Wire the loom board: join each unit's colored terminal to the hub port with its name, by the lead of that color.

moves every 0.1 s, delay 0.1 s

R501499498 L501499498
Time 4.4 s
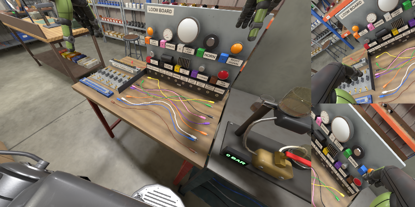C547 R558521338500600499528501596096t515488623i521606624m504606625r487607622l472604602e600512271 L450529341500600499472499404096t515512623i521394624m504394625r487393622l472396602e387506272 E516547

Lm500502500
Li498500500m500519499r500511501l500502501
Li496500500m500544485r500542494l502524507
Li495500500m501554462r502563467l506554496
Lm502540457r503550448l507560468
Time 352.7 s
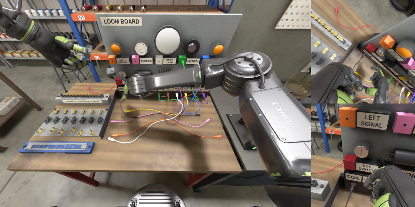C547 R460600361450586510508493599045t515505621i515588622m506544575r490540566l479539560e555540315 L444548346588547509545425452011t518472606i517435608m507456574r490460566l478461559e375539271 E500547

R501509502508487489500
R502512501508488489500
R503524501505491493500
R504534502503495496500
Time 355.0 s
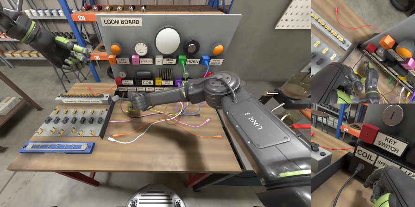C547 R459627367464592512487482598045t515505621i515588622m506544575r490540566l479539560e548558316 L444548346588547509545425452011t518472606i517435608m507456574r490460566l478461559e375539271 E500547

R502505498
R501504499t499500500
R501504498e501509499
R502504494e504512499
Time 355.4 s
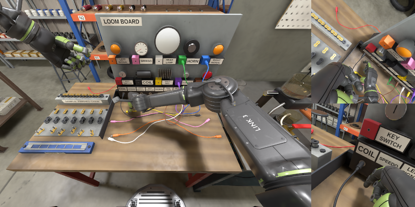C547 R459629367464592512488482598045t515505621i515588622m506544575r490540566l479539560e548560316 L445548346588547509545425451011t518472606i517435608m507456574r490460566l478461559e375539272 E500547

R503503489e507510499
R503501487
R502499485
R502498485
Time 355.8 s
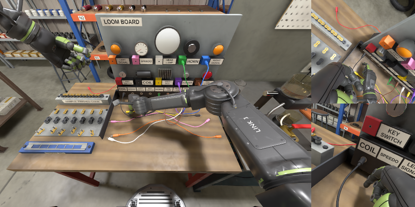C547 R460630363464592512488482598046t514505621i515588622m506544575r490540566l479539560e551563315 L444548347588547509545425452011t518472606i517435608m507456574r490460566l478461559e375539271 E500547

R502498486
R502499491
hold
hold
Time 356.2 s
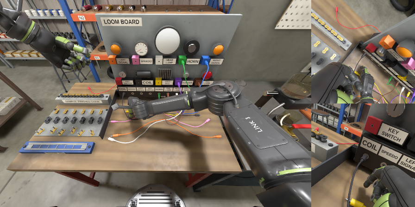C547 R460630358464592513488482598045t514506621i515588622m506544575r490540566l479539560e552563316 L444548346588547509545425451011t518472606i517435608m507456574r490460566l478461559e375539271 E500547

hold
R501496500t501502498i500496494
R501493501t502510491i501488486
R501492501t502512486i501489487
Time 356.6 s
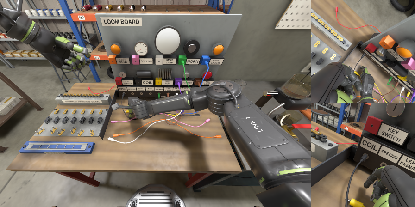C547 R460629359464592513488482598038t515510618i516581615m506544575r490540566l479539560e552562316 L444548346588547509545425452011t518472606i517435608m507456574r490460566l478461559e375539271 E500547

R501493501t501510488i501490492
R502496501498500501500t501507494i501491498
R503499501496500501500t502509498i501495500
R504501501495500501500t501509500i500495500
